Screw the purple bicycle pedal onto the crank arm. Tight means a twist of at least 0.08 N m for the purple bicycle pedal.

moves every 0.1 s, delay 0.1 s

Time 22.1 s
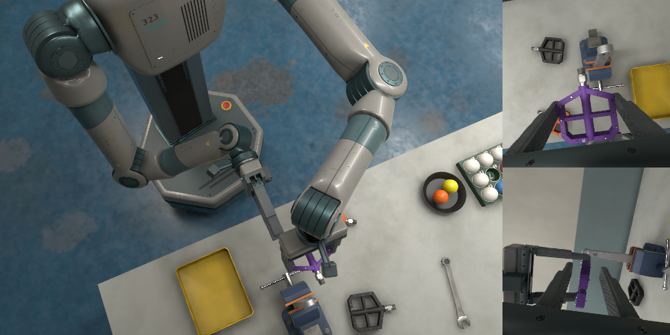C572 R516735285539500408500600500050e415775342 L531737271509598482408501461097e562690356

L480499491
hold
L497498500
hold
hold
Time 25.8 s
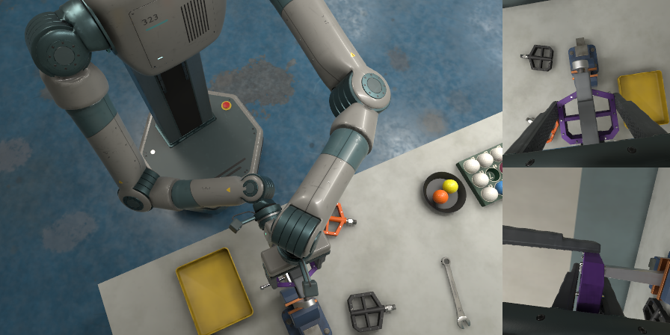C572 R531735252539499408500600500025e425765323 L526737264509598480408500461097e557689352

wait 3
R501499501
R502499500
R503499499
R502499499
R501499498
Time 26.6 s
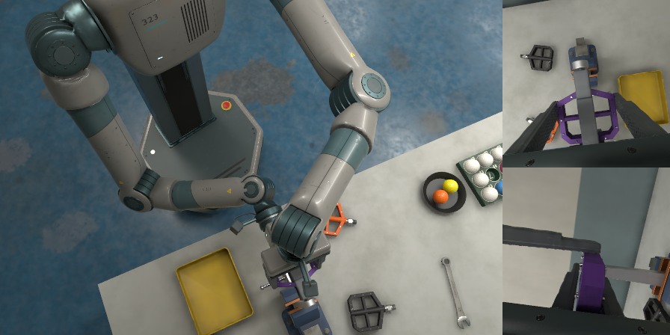C572 R532735251540500408500600500025e426765323 L526737264509598480408500461097e557689352

R501498498
R501498498
R501498499
R501499499
R502499498
R500499501
hold
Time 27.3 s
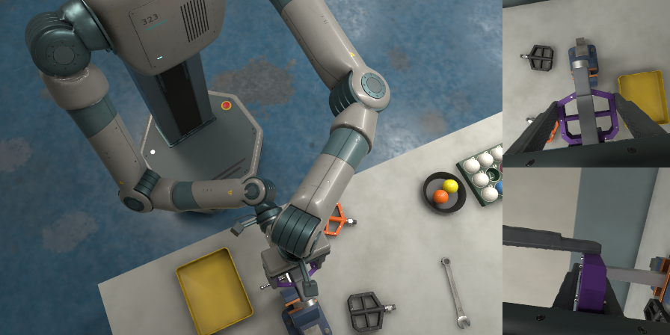C572 R532735250540500408500600500024e426764322 L526737264509598480408500461097e557689352

hold
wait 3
R499499503
R499499504
R499498504
R499498503
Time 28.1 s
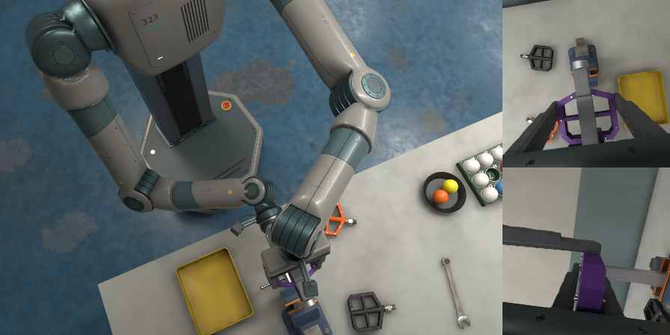C572 R532735251540500408500600500025e426765323 L526737264509598480408500461097e557689352

hold
hold
R500499501500500500475
hold
hold
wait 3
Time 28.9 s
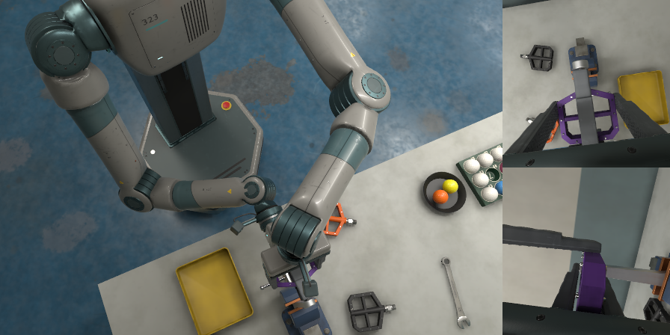C572 R532735251540500408500600500018e426765323 L526737264509598480408500461097e557689352

hold
hold
hold
R500499500
hold
hold
L500499501500500500530
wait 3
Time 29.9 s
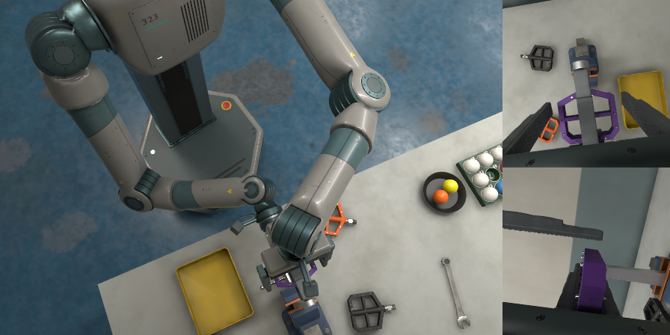C572 R532735251540500408500600500018e426765323 L526737264509598480408500461127e557689352

L499498502
L500490502
L500479501
L501464501
R500499500501500498500 L502453502
R500499500506500486500 L511449505
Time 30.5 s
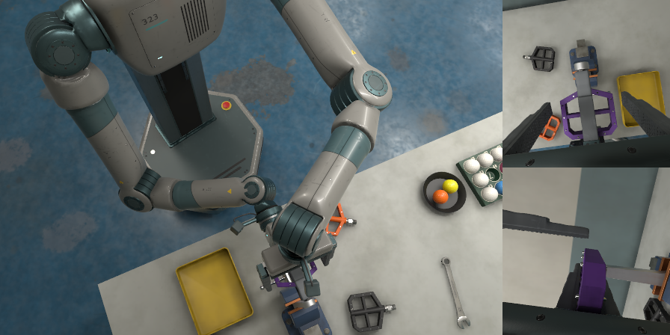C572 R532735251540500408500600500018e426765323 L526729264509598480408500461127e557683352

R500499500512500472500 L521451508e511467505
R500499500519500457500 L530460511e519468511
R500499500523500447500 L534469512e520473513
R500499500525500442500 L531477511
R500499500526500440500 L525483509
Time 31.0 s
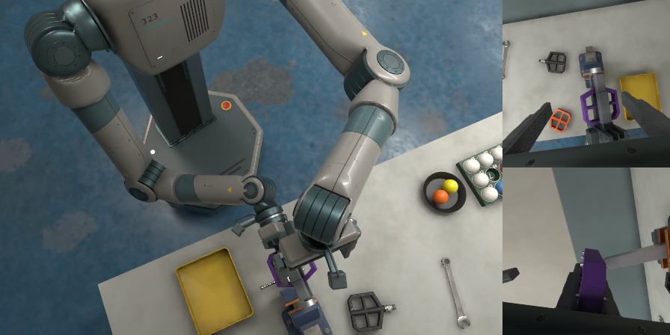C572 R532735251540500408550584521018e431769336 L536711268509598480408500461127e564671356

R501499500526500440500e523508543 L516489505
R500499499527500440500
R500500499526500440500e519502530 L502498501
R501500499526500441500e512500515
R501500499526500442500e504499502
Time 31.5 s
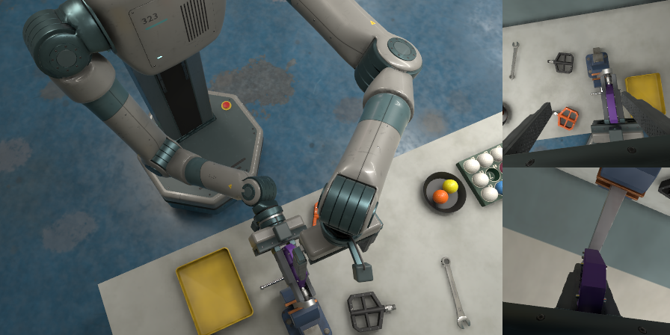C572 R532735251539500408592503539018e438772351 L541708269509598480408500461127e566669357

R501500500525500442500e502499497
R501500500525500442500e501499495
R501500500525500442500e503499500
R502499500525500442500e504499501
R502499500525500442500e504498500
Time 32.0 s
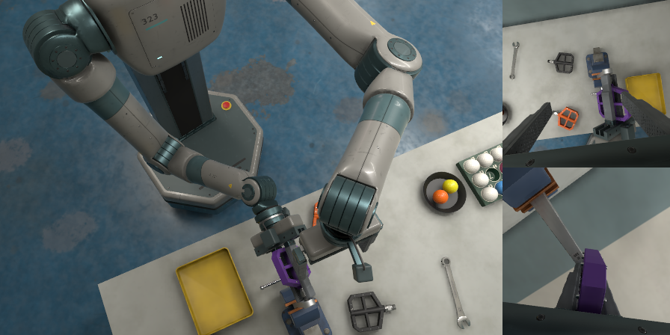C572 R531735251539500408556421524018e439772352 L541708269509598480408500461127e566669357

R502499500525500442500e502499498
R502499500525500442500e502498498
R501499501520500453500e501499497
R501499502512500471500
R500499503
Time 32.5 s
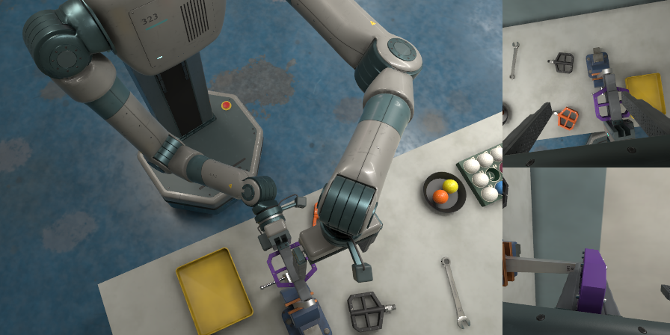C572 R531735251539500408481402492018e439772352 L541708269509598480408500461127e566669357

hold
R500498504500500499500
hold
hold
R499498501500500500500
hold
